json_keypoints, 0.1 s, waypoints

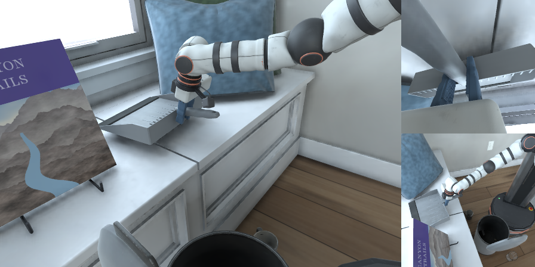R 423 -571 575, 23 -20 -95, 66 75 0, 24. Camera 471 133 925, -13 -86 -50, -98 17 -5
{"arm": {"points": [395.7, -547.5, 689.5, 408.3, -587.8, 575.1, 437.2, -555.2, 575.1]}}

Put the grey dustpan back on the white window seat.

{"arm": {"points": [395.3, -546.8, 666.0, 416.6, -578.8, 551.9, 429.9, -563.8, 551.9]}}
